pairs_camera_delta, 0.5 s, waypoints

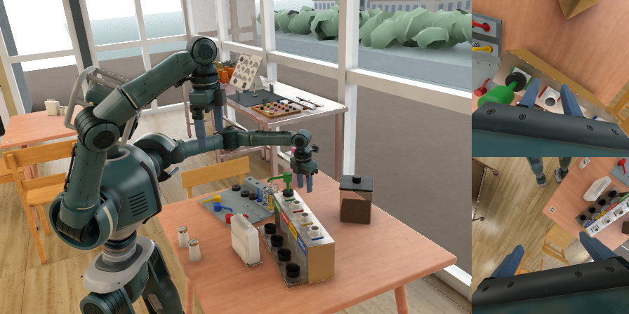R -62 -58 1032, 8 92 38, 30 -39 87, 110. L 275 120 1625, 13 90 41, 54 28 -79, 42. Base. Camera 1804, -8 -92 -38

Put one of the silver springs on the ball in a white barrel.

R: position x=+0 y=+0 z=+0 | L: position x=-11 y=-45 z=+108 rotation rx=+4.3 ry=+1.5 rz=-6.1 | base forward=+0 left=+0 turn_left=+0.0
